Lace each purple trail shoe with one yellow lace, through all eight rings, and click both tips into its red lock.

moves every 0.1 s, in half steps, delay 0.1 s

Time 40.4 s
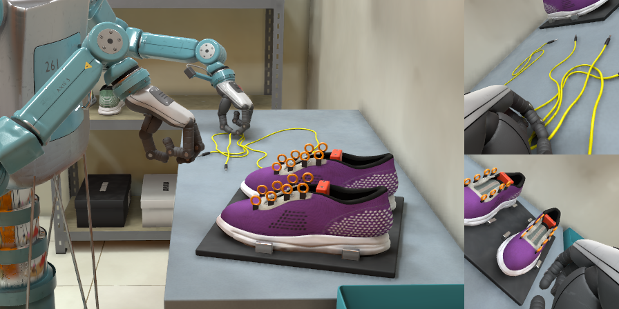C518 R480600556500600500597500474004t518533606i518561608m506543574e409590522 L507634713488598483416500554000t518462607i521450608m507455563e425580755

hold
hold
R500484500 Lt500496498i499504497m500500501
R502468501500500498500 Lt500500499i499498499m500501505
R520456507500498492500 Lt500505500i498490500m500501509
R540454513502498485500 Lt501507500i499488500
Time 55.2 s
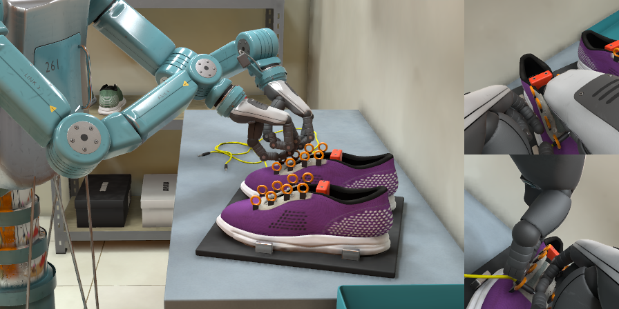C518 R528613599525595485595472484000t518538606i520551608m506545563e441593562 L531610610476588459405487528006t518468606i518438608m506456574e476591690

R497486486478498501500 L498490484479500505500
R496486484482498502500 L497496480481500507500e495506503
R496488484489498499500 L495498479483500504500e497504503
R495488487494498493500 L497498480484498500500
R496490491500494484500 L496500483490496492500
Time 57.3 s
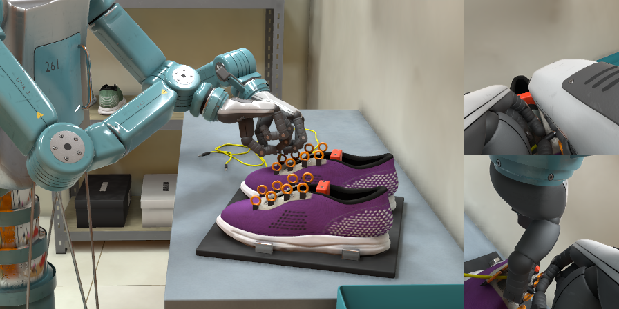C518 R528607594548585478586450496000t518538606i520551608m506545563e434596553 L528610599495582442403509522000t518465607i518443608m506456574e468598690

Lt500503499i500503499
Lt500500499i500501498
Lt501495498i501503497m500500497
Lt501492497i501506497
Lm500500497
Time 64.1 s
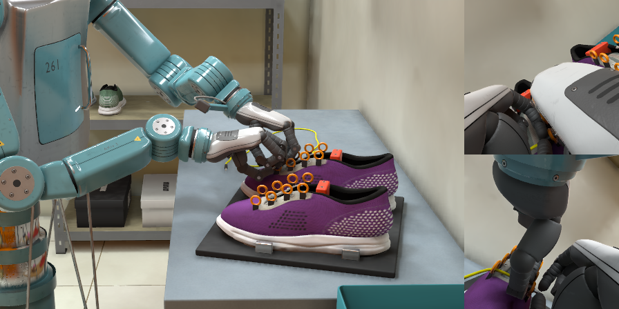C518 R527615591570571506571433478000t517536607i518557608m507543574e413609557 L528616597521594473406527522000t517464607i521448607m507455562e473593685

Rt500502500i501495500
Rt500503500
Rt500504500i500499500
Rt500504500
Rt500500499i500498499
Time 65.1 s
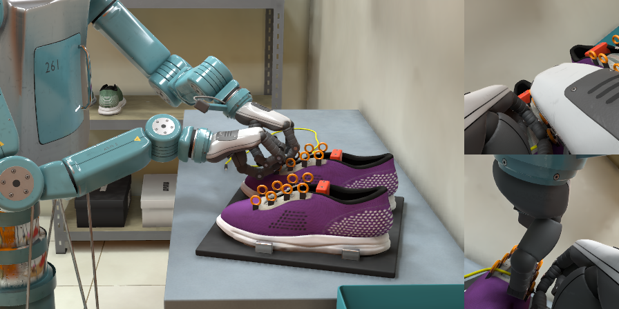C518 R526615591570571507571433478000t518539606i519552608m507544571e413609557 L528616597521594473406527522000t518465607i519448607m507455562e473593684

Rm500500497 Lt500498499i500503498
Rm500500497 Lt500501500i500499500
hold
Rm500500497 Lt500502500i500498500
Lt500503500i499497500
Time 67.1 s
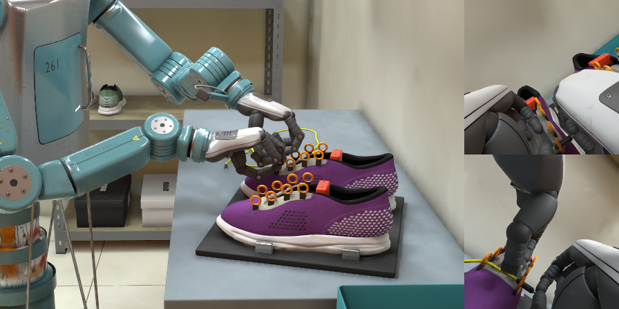C518 R526615587569573503572433482000t518539607i519552608m507545563e413608553 L528610597519593468407527523007t517468606i518438608m507456574e474592686

R495498479 L496492484494502501500
R495498479496500501500 L494496477494500501500
R496494483494500501500 L494500475494500501500
R497488486494500501500 L494500475494500501500
R498484490494500501500 L494502477492500502500
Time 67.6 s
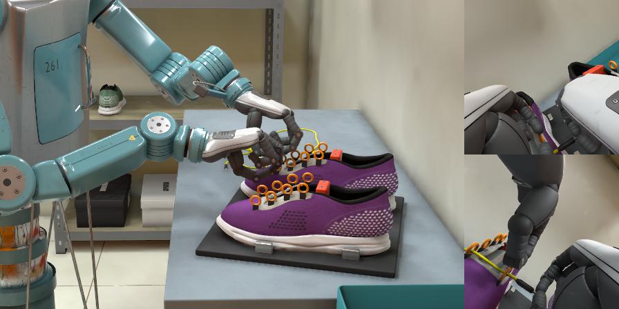C518 R525613582568573499573433485000t518539607i519552608m507545563e412607549 L527609592517591463406527523007t517468606i518438608m507456574e474592684

R498482492494500501500 L494500475492500502500
R499484494494500501500 L495504479
R499488496 L496508484498500500500
R500494500498500500500 L495512489
R500498500 L499510494
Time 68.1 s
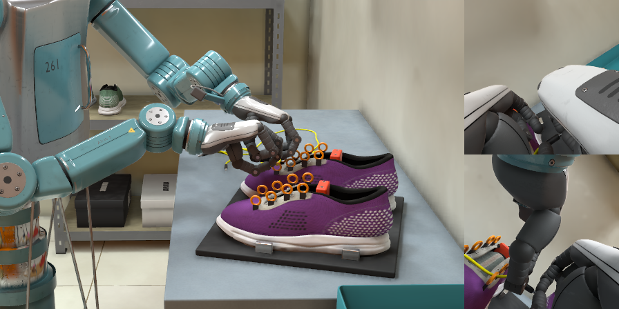C518 R524610580567574496573433488000t518539607i519552608m507545563e413606546 L525610587516590459406527522007t517468606i518438608m507456574e472593679

L499506496
hold
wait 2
Lt500495500i500505500
L502500501
Li500505500
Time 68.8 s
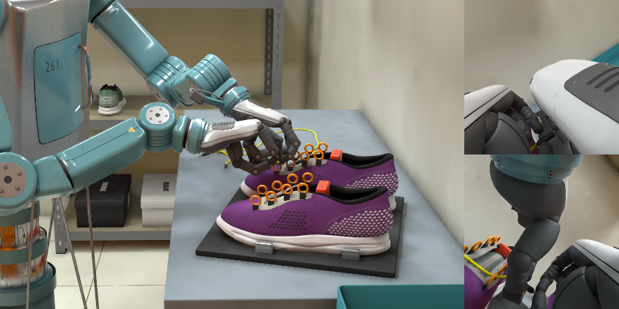C518 R524610580567574496573433488000t518539607i519552608m507545563e413606546 L525611586516590459406527522005t517467606i518439608m507456574e472593679

Li501505500
L500498500t500503500i501505500
Li501505500
Lt500500499i500501499
Lt500495498i500503498m500500498
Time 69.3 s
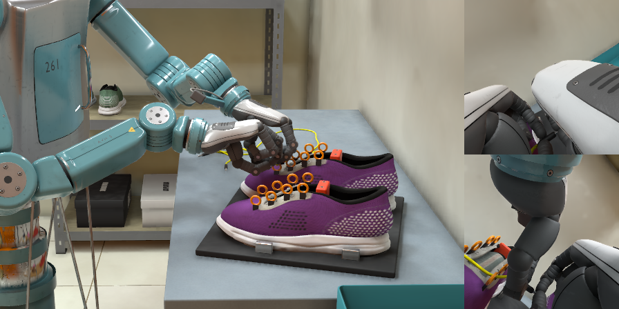C518 R524610580567574496573433488000t518539607i520552608m507545563e413606546 L525611586516590459406527522000t518466607i519447608m507456574e472593679

Lt501492497i501505497m500500497
Lt501493497i501505497m500500497
Lt501493497i501507496m500500497
Lm500500497
Lm500500497
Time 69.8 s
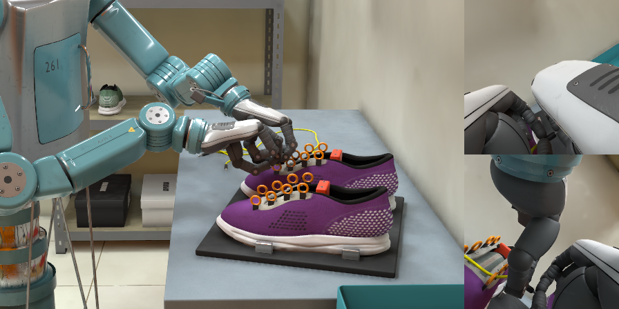C518 R524610580567574496573433488000t518539607i520552608m507545563e413606546 L525611586516590459406527522000t518464606i519447608m507456570e472593679

Lm500500497
hold
Rt500505497i501494496 Lt501490495i502509494m500500497
Rt500500499i500499500 Li502510494m500500497
Rt500499500i500501500 Lt501489495
Rt500498500i500502500 Lm500499498
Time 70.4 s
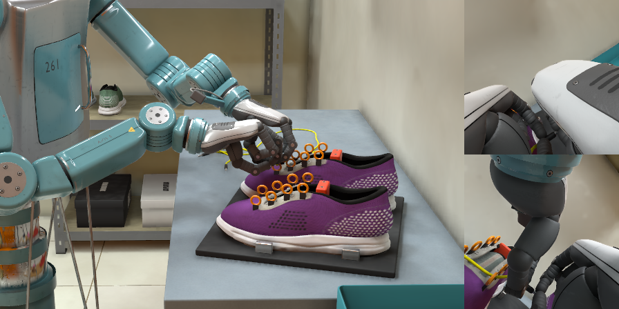C518 R524610580567574496573433488000t518538606i520552608m507545563e413605546 L525611586516590459406527522000t518464606i519447608m507456564e472593679

Rt500498500i500503500
Rt500497500i500503500
Rt500492502i499510500m500499504
Rt500494501i498508500m500499507
Rt500497499m500498507
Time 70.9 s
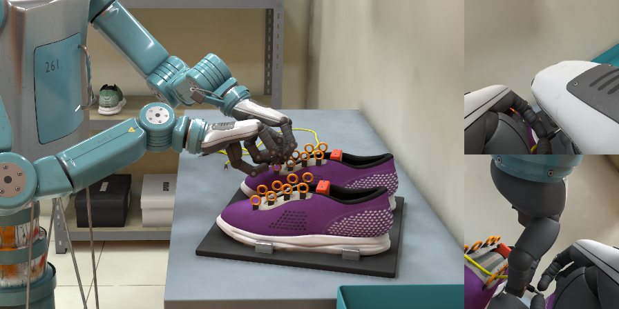C518 R524610580567574496573433488004t518532607i519560608m507544565e413606546 L525611586516590459406527522000t518463606i520447608m507455563e472593679

Rt500500499m500500506
Rm500500504
Ri500500499
R499498496m500500502 L502498501
R498496492 L507494504504500499500
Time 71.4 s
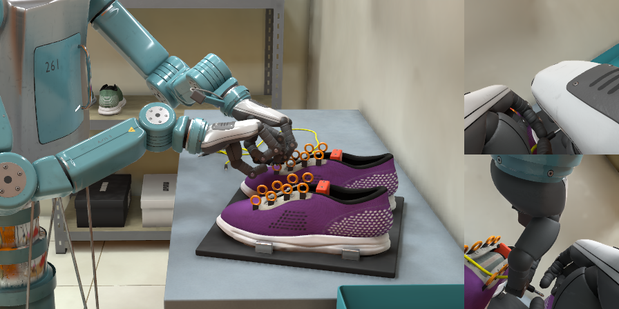C518 R524610580567574496573433488006t517531607i518563608m507543573e413606546 L525611586516590459406527522000t518463606i520447608m507455563e472593679

R497496488 L517486518510500498500
R496496484 L531474535516500498500
R497496486 L539470558517500502500e534468531
R498496492 L540474579513500509500e531472552
R499498496 L538480594508500515500e523478566
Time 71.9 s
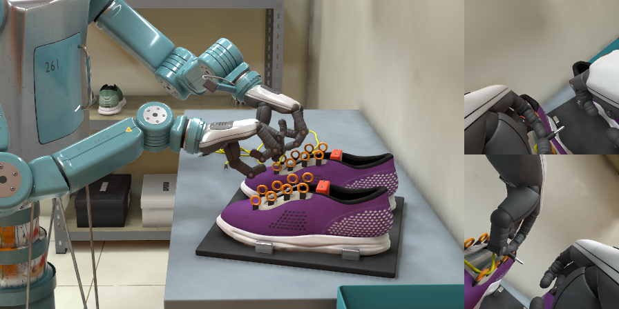C518 R523609577567574496573433488006t517531607i518563608m507543574e412605544 L532606596516594469406524524000t518463606i520447608m507455563e477588682

L535482599504500517500e515480570
L531486601502500518500e512480573
L532488603500502518500
R506498507501500504500 L532488603500502518500
R512492516502502510500e532488502 L533486601502500518500
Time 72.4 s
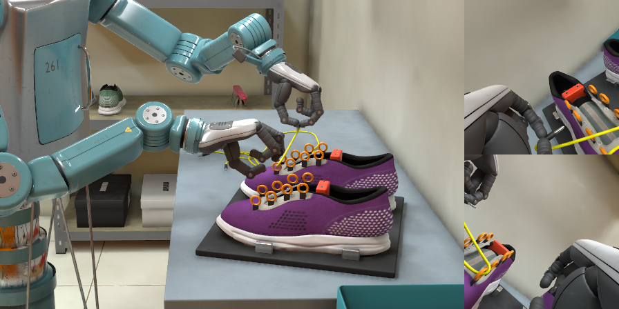C518 R523608577567574496574433488006t517531607i518563608m507543574e412605543 L540602622501596471404509526000t518463606i520447608m507455563e481583700

R523486527505504519500e554482511 L527492582502500518500
R534480539509504529500 L517504551502500516500
R541480550510502531500 L503520505500500510500i502511493
R540482560507502529500 L491534457501500504500
R534490564506502523500 L479544425
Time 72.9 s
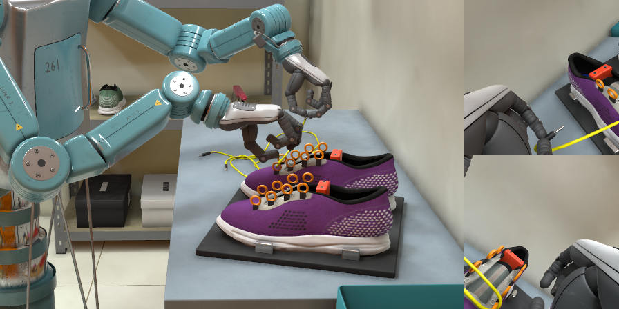C518 R530605586550586500585451483006t517531607i518563608m507543574e427600548 L544603634489595472403496526000t517463606i519447608m507455563e482579709

R527500567504502516500 L477546415
R518512555 L479542425
R509520535 L483532440
R504522517 L488520460
R502518508 L494510477
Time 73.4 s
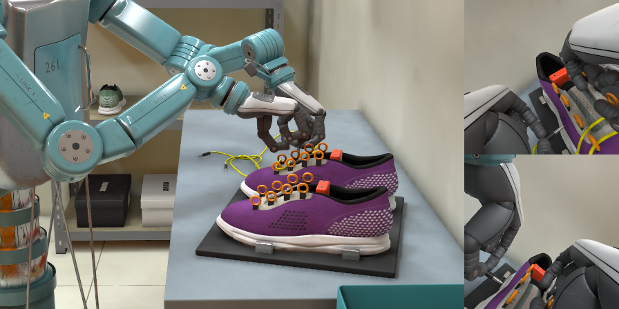C518 R535607599542591501589459481006t517531607i518563608m507543574e437597562 L539613616489596473403496526000t517463606i519447608m507455563e481584696

R501510504 L497504488
hold
hold
hold
R500504502 L499500496500504500500
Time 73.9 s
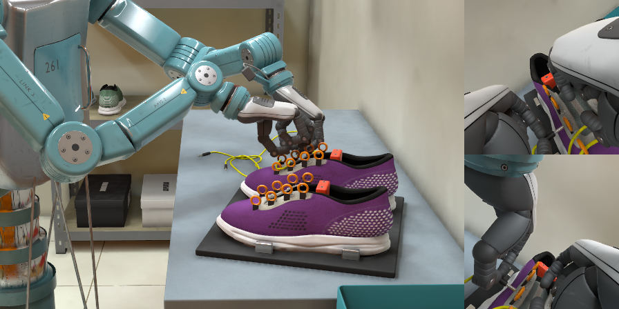C518 R536609600542591501589459481006t517531607i518563608m507543574e437597563 L539614614489596473403496526000t517463606i519447608m507455563e481585693

R501506504 L498500492498506500500
R501508506 L496498484498506500500
R502510508 L496498483
R501510506 L495498481
R501510504 L496498483
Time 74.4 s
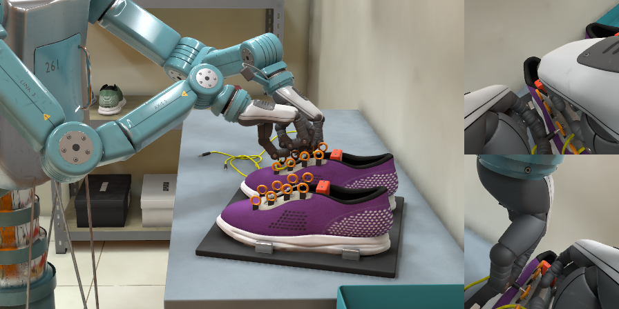C518 R536611602542591501589459481006t517531607i518563608m507543574e437598564 L538614611488595472404496529000t517463606i519447608m507455563e481584692

R500508502 L497498486
R500506502 L498500492
L499500496
hold
hold
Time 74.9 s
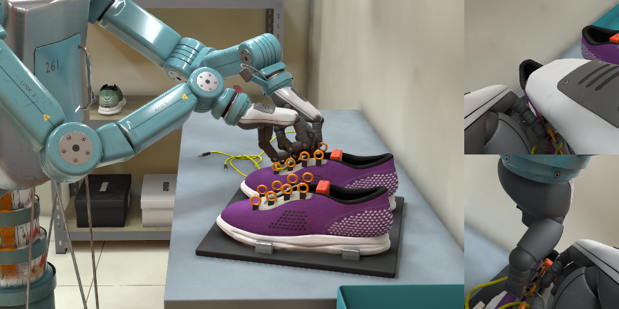C518 R536613602542591501589459481006t517531607i518563608m507543574e436598564 L537614608488595472404496529000t517463606i519447608m507455563e481584689

Rt500503500i500498500
Rt500505500i500495500
hold
Ri501495500
Ri501495500 Lt502491495i503511491
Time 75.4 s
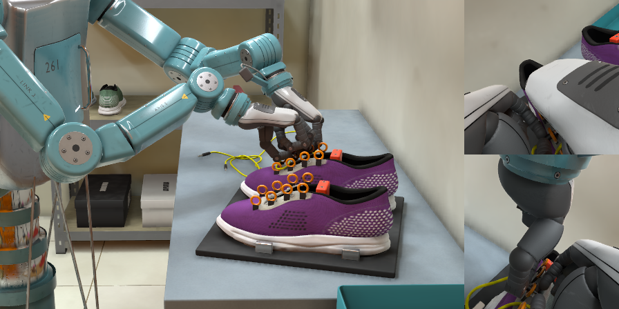C518 R536612602542591501589459481000t518536607i518558608m507543574e436598564 L537614608488595472404496529000t517463606i519447608m507455563e481584689

Rt500501500i501495500
Rt500502500i500495500
Rt500503500i500495500
Rt500504500i500498500
Rt500500499
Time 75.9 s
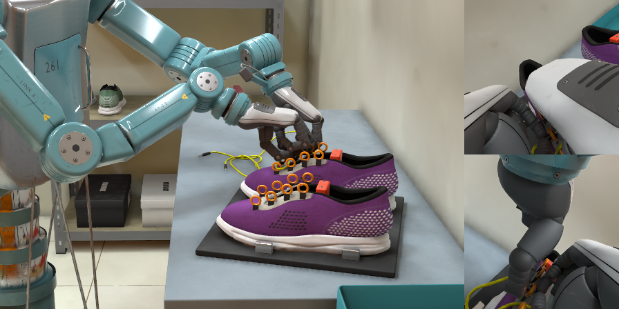C518 R536612602542591501589459481000t517538607i519552609m507543574e436598564 L537614608488595472404496529000t518463606i519447608m507455563e481584689

Rt501503497i501496497m500501499
Rt501507495i502492494m500500497
Rt501510494i502489493m500500497
Ri502490493m500500497
Rm500500497 Lt500495498i501506496
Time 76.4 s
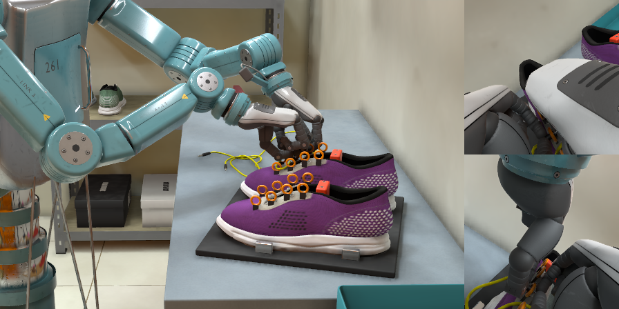C518 R536612602542591501589459481000t518538606i519551608m507543571e436598564 L537614608488595472404496529000t518463606i519448608m507455563e481584689

Ri502490493m500500497 Lt500499500i500500501
Rm500500497 Lt500501500i500499500
Lt500502500i500498500
Rm500500497 Lt500503500i500498499
Lt500503500i499497500
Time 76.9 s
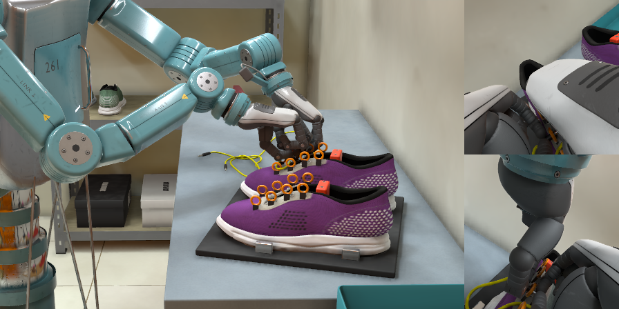C518 R536612602542591501589459481000t518538606i519551608m507544567e436598564 L537614608488595472404496529000t518465606i519446608m507455563e481584689

Rm500500497 Lt500505501i499492500m500501504
Lt500502500m500501506
Lm500500506
Rm500501499 Lm499500506
Lm499500505
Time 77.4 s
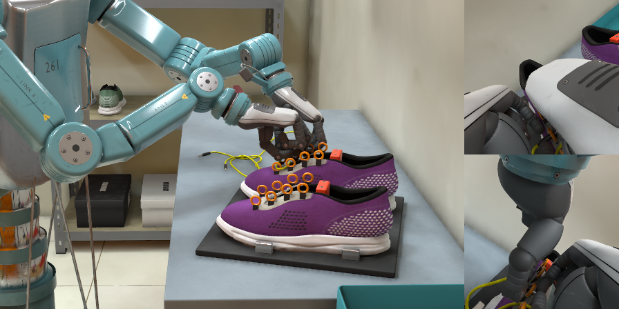C518 R536612602542591501589459481000t518538606i519551608m507544564e436598564 L537614608488595472404496529007t518468606i518438608m507456569e481584689

Lm500500502
L500498500m500500502
R500498498496500501500 L500496500498500500500
R499496494490500502500e508490492 L500488502492498500500
R497494488483500504500 L499478504484496500500m500500501
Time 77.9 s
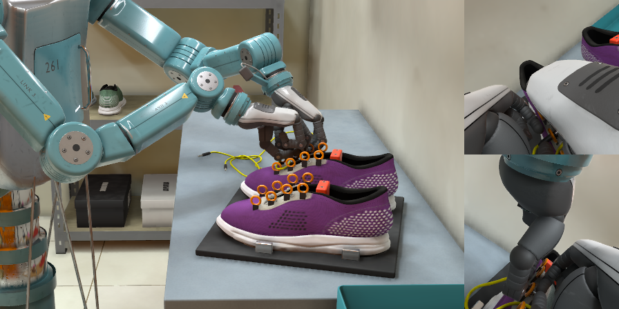C518 R536612602542591499589459481000t518538606i519551608m507545563e436598564 L537613608488595471404496529007t518468606i518437608m506456573e481584689

R496492484477500506500 L499470504480494501500
R496490484475500508500 L501468506478494501500
R497488486475500508500 L500472500478496501500
R497486486475500506500 L498482492479498505500
R497486486477500506500 L498492484481500507500
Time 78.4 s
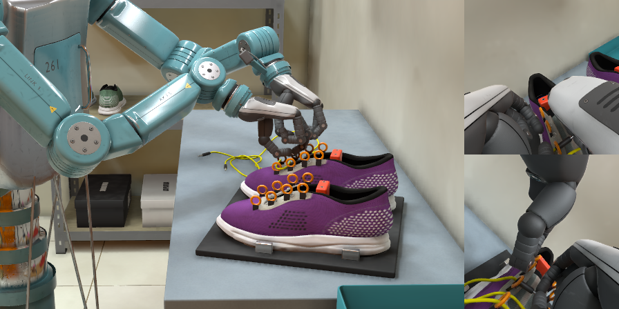C518 R535610597536591481592461490000t518538606i519551608m507545563e440594563 L537605608488588454403500525007t518468606i518437608m506456574e479586694

R496488484483500504500 L497498478482502509500e497504497
R496488484490498500500 L497500478483502508500
R497490486496496493500 L497500480484500504500
R495490489500494482500 L495500481488496493500
R496492493503490472500 L494502485493492481500
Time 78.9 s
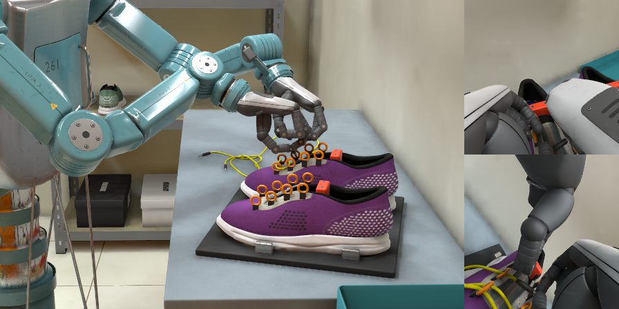C518 R534606593538588471591459496000t518538606i519551608m507545563e441593561 L536605602484579441403499526007t518468606i518437608m506456574e478588693

R497494497505488470500 L493502487500490473500
R497496497503488472500 L493502487501488471500
R498496499503492479500 L493504487500490475500
R498498499501496489500 L493512489501494485500
R500500500 L496514491500498492500
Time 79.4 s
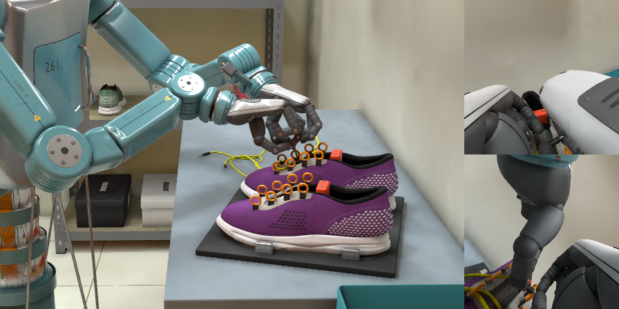C518 R534604592559578478580440502000t518538606i519551608m507545563e433597554 L535605599506580440404520518007t518468606i518437608m506456574e472594692

L499512494
L500508498
hold
L500502500
hold
hold
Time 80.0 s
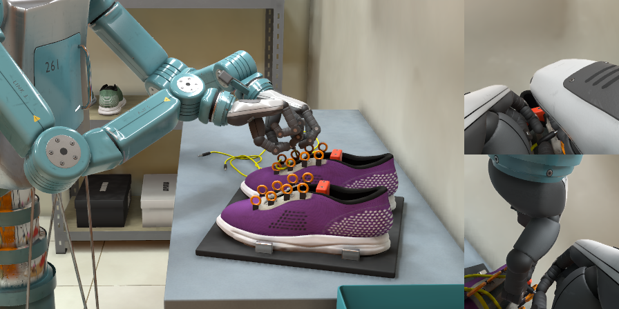C518 R534605592559578478580440502000t518538606i519551608m507545563e433598554 L535608598508579440404523517007t518468606i518437608m506456574e470596691

L502498500t500497500i500503500
Lt500495500i501506500
L501498498
Li501506499
Lt500503500i500506499
Lt500504500i500505500
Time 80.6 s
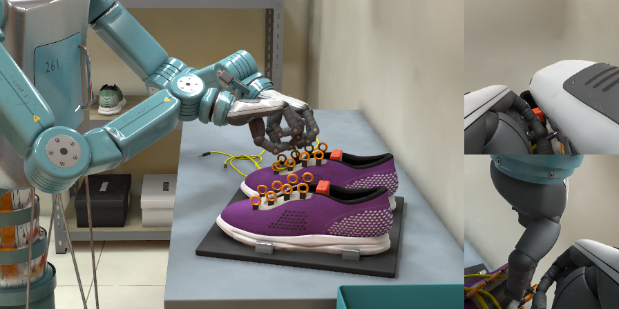C518 R534605592559578478580440502000t518538606i519551608m507545563e433598554 L535607598508579440404522517000t517464606i519443608m506456574e470596691

Lt500501500i500500499
L500500500t500496498i500502498m500500499
Li501502498m500500497
Lt501495498i501504498
R500500500 Lm500500497
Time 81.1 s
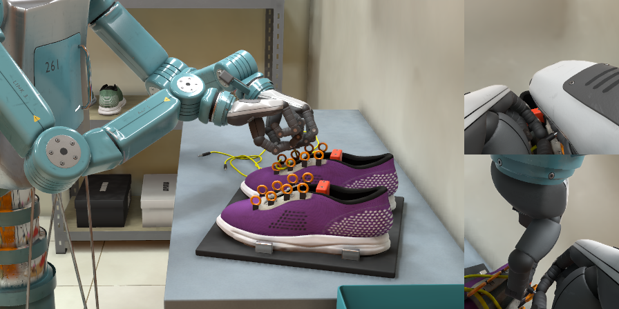C518 R534605592559578478580440502000t518538606i519551608m507545563e433598554 L535607598508579440404523517000t517464606i519447607m506456573e470596691

Lt501495498i501505498m500500497
Rt501510495i502489492 Lt501494497i501506497m500500497
Lm500500497
Lt500493497i500507497m500500497
Rt501505497i501494496 Lt501492496i501507496m500500497
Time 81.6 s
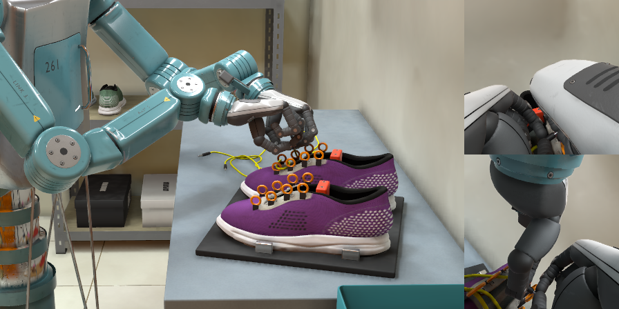C518 R534605592559578478580440502000t517538606i520551608m507545563e433598554 L535607598508579440404523517000t518464606i520447607m506456567e470596691

Rt501500500i499500500 Lt501491496i502508495m500500497
Rt500499500i499501500 Lt501490495i502509494m500499498
Rt500498500i499502500
Rt500497500i499503500
Rt500497500i499503500 Lt501489494i502510493m500500499
